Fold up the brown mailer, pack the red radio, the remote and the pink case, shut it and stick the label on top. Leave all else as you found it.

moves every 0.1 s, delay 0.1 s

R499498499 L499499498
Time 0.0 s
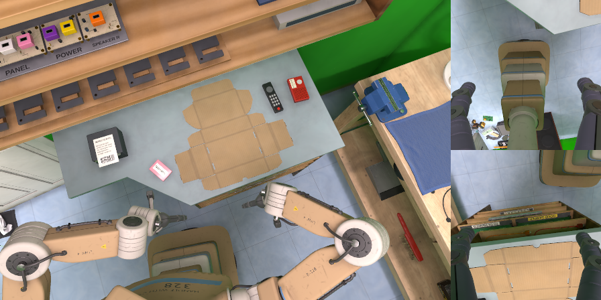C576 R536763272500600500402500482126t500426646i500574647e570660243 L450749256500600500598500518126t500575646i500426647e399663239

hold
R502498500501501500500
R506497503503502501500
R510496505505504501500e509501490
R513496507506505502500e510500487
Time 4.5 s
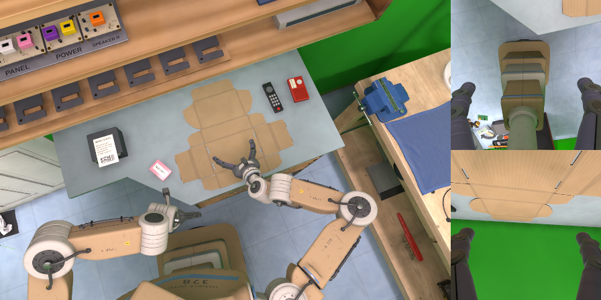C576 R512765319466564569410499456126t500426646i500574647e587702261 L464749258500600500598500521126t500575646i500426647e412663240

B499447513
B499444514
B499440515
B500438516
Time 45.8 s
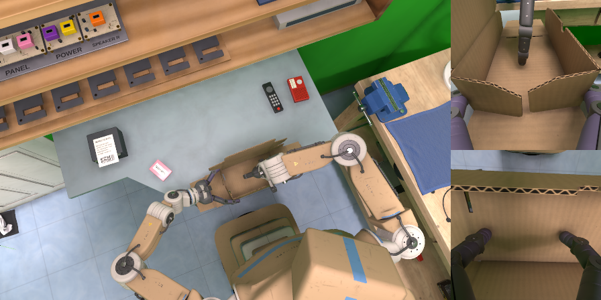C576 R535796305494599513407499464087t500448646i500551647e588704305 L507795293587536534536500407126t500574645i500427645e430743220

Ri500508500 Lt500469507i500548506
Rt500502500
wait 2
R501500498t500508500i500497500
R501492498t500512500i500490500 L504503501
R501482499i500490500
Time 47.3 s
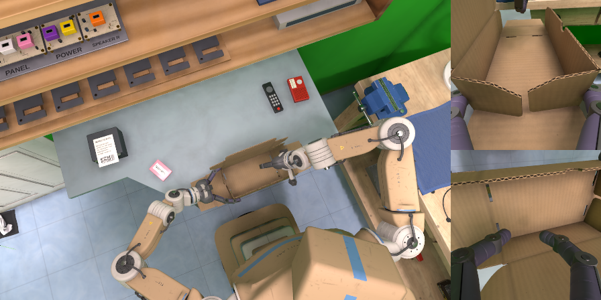C576 R545780309465593508409468475032t500474646i500523647e617699313 L507795294587537533536500407126t500573645i500427645e430742220

R526497509494504517500t500505500i500495500 L502503498
R526497511494504517500t500504499i500493498
R525497512493505516500t500513495i500477491
R521497514492504516500t500505498i500493497
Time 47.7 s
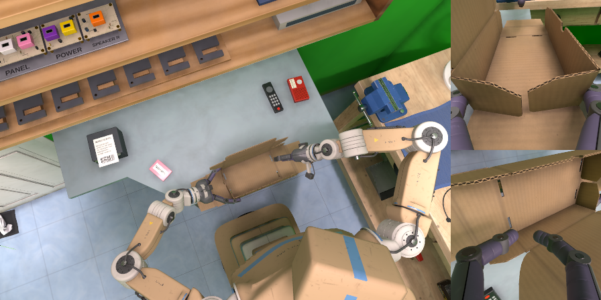C576 R556778314443582504419444485016t500483645i500515646e646709312 L507795294587537533536500407126t500573645i500427645e430743220

R516496517493503515500t500510496i500487494
R509496520494503514500t500493503i500511505
R502496520494504513500
R496496519496506508500t500493503e502504498
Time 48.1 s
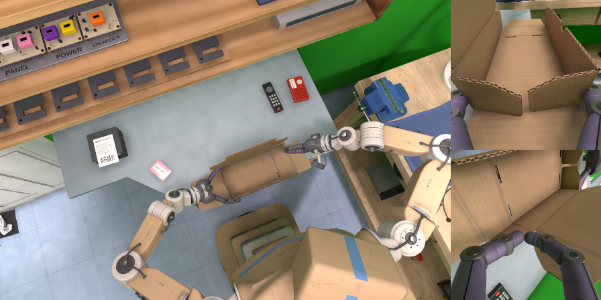C576 R561776322426568499433426497004t500488644i500508644e664718305 L507795294587537533536500407126t500573645i500427645e430743220

R493496517499508503500
R491497515500511500500
R491499513500513500500
R490500513501514500500 L501503498
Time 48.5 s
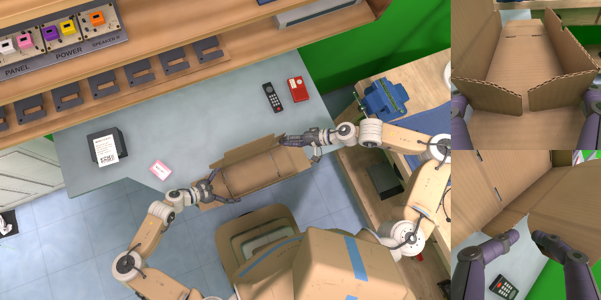C576 R558776330424564508436423507015t500484646i500514646e663719305 L507795294587537534536500407126t500573645i500426645e430742220

R489501512501514500500i500502500
R489502510500512500500i500503500 Lt500472506i500550506
R492502506500508500500i500504501
R503496495500497500500
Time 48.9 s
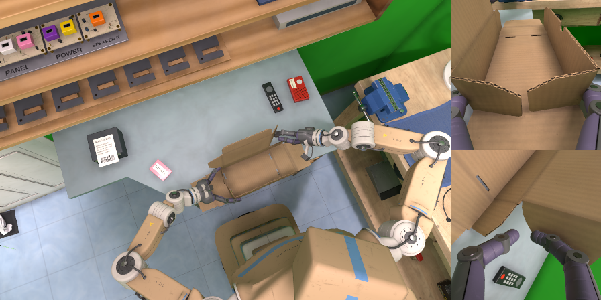C576 R553777335427564522439423519014t500483646i500513645e659720308 L507795294586537535538500407126t500573646i500426645e430743219

R514491486500486499500i500505502
R525499491501481498500
R532512502501480496500i500504501
R531521510500480495500
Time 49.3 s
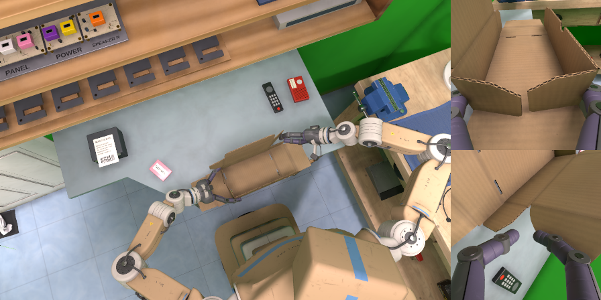C576 R561777333425566508434425505018t500483646i500518647e663719305 L508795294586537535537500407126t500573645i500426645e430743220

R522525513500481496500i500499500
R504528514500481497500i500498500e468500519
R487527513500481497500e452502522
R477518505500483498500e451504519
